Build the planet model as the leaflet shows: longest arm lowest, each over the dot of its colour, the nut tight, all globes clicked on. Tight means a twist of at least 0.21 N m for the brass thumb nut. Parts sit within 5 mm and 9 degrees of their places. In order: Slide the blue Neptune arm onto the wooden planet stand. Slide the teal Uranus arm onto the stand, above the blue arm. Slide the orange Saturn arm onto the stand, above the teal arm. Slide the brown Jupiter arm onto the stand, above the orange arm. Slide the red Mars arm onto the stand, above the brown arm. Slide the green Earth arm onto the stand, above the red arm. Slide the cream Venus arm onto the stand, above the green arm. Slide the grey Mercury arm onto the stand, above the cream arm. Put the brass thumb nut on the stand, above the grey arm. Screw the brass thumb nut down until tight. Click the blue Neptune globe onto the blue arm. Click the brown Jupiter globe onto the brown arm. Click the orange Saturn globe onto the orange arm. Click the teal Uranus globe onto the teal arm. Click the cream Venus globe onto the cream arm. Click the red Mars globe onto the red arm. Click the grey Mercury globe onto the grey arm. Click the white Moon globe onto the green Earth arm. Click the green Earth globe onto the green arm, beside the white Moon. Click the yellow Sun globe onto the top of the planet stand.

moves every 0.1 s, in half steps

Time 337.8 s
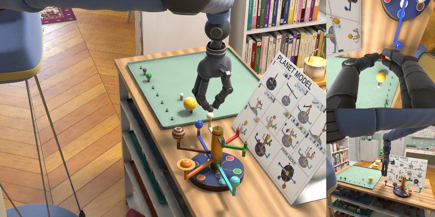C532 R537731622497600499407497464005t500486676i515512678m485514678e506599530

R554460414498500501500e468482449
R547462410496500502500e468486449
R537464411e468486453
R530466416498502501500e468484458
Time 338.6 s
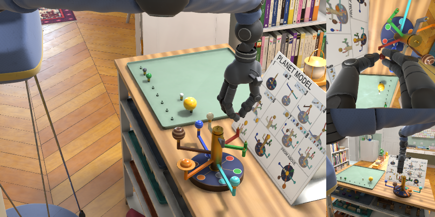C532 R551719592495600499407495464005t500486676i515512678m485514678e494593513

hold
hold
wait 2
R496496502
hold
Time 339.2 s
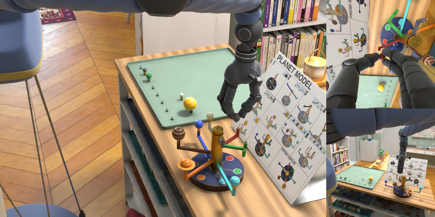C532 R551719592495600498407495464005t500486676i515512678m485514678e494593513

hold
R504506500
R509514500
R509520500
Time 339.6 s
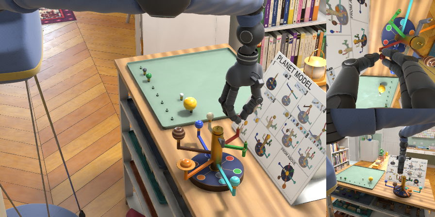C532 R553721592495600498407495464005t500486676i515512678m485514678e495594514

R504518500
R500514500
R496510502
R496506502
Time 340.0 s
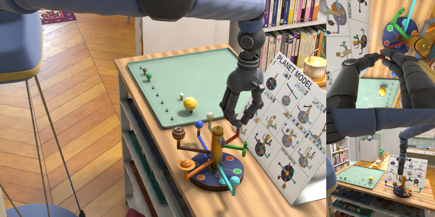C532 R553725591495600498407495464005t500486676i515512678m485514678e496596514

hold
hold
hold
R498502501
R498508501
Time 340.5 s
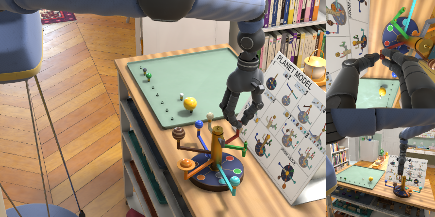C532 R553726591495600498407495464005t500486676i515512678m485514678e496596514

R496512502t500508497m500492497
R496514502
hold
hold
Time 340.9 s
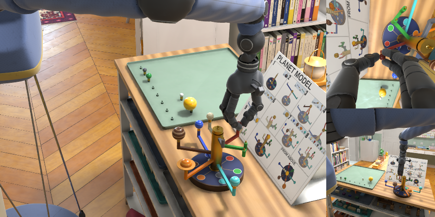C532 R553727591495600498407495464004t500486676i515512677m485514677e497597515

hold
R496498502
R496490502
R496490502
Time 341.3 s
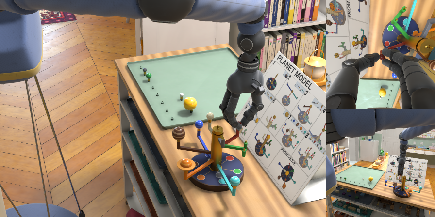C532 R553726591495600498407495464005t500486676i515512677m485514677e496597514

Rt500505498i500496499m500494498
Ri500495499
Rt500507497i500494498m500493497
Rt500508497m500492497
hold
Rt500506498i500495498m500494498
Rt500502499i500498499m500498499
Rt500499500i500501500m500501500
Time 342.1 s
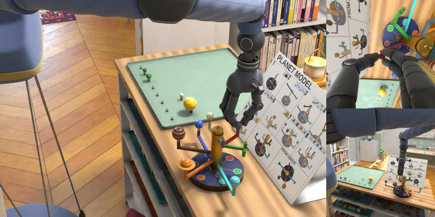C532 R553726591495600498407495464006t500485677i515512678m485514678e496597514

Rt500498500i500502500m500502500
Rt500497500i500504500m500504500
Rt500496500i500505500m500505500
Rt500492500i500511500m500508500
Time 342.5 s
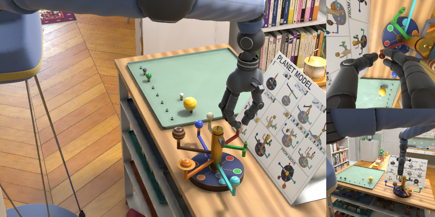C532 R553726591495600498407495464012t500482677i515516678m485518678e496597514

R498498501i500509500m500505500
Rt500495500i500506500
Ri500501500m500501500
R496494502
R498482501
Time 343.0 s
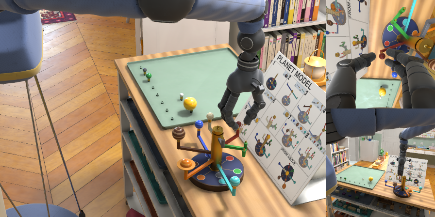C532 R553725591495600498407495464026t500475677i515524678m485523678e496597514

R497468504
R489458519e500482504
R478456537e504478513
R465470564e515486526
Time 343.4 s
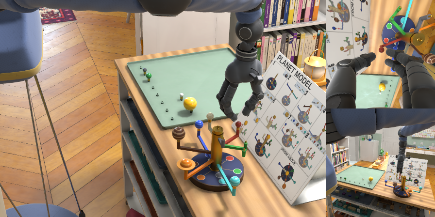C532 R551718595496600498407495464026t500475677i515523678m485523678e496592515

R452492584e525500537
R448506594500500500500e531506545
R448514594e532512547
R449514592501500497500e532512551
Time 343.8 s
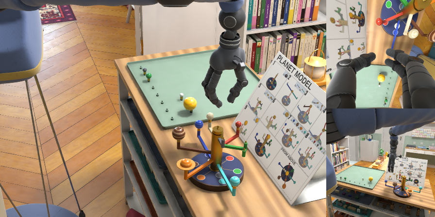C532 R541719614496600498407495465026t500475677i515523678m485523678e502592525

R446516591e532514551
R445516592e533516559
R447518593e534516566
R449518592e533518566
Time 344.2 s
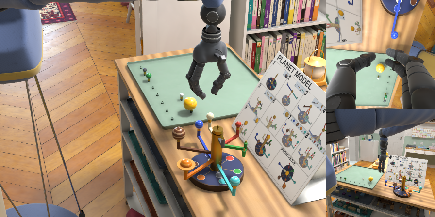C532 R530723633497600498407496465026t500475677i515523678m485523678e509594539

R449518592502500499500e531520567
R449518592e530520570
R449516592502500499500e528520575
R449518592e526522581
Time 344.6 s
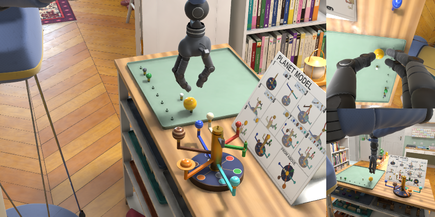C532 R519727653497600498406497465026t500475677i515523678m485523678e516598556

R447518593502500499500e523522580
R446518591
R448516590
R449516592501498497500
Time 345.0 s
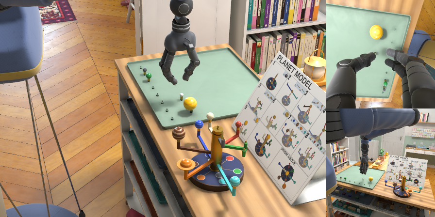C532 R508732672498600499406497465026t500475677i515523678m485523678e520602575

R449518592e513524590
R449518592502500499500e507522592
R447518593e504524594
R446518591501500497500e501528593
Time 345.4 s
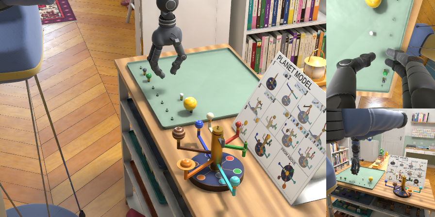C532 R497736692498600499407498464026t500475677i515523678m485523678e522607597

R449518592e497526595
R448518590e494524592
R448518590502500499500e488530593
R451518586e485528588
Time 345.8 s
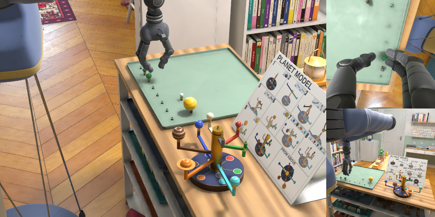C532 R486740711500600499407499464026t500475677i515523678m485523678e520612619

R455516580
R463510565
R475508544
R486502522
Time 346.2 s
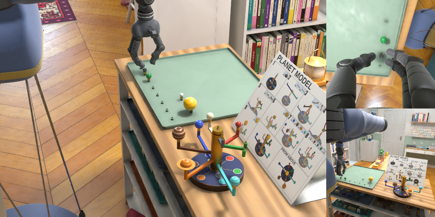C532 R478743725500600499407499464026t500475677i515523678m485523678e516616634

R494500505502500499500
hold
R500498500
hold
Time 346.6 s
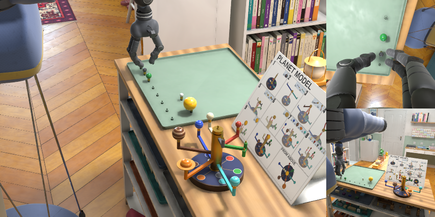C532 R478744726500600500407500464026t500475677i515523678m485523678e516616634

hold
hold
hold
hold
R497508499
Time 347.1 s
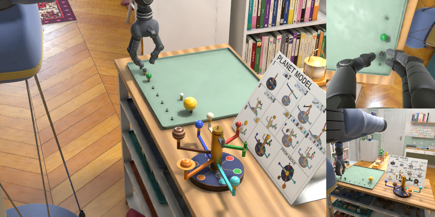C532 R478744726500600500407500464026t500475677i515523678m485523678e516616634

R496520500
R496530500
R496534500
R497528499
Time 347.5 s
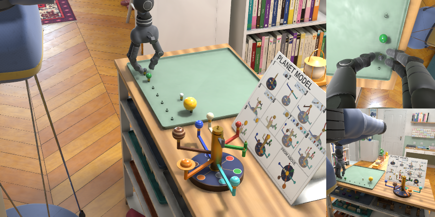C532 R477751725500600500407500464026t500475677i515523678m485523678e516621635

R498518501
R498508501
hold
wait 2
Rt500506500m500493498
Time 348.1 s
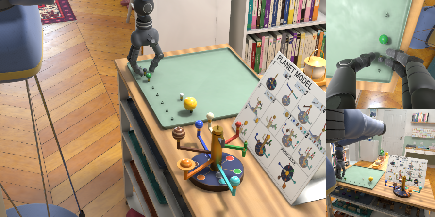C532 R477752725500600500407500464026t500475677i515523678m485523678e516623635

hold
Rt500506499
Rt500507499m500494499
Rt500507499m500495499
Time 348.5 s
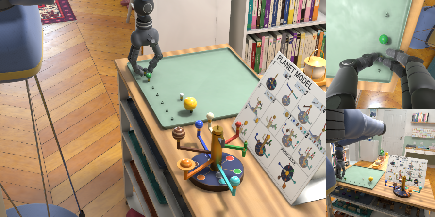C532 R477752725500600500407500464015t500482676i515523678m485516676e516623635

Rt500506499m500495499
Rt500506499m500494498
Rt500507499
hold
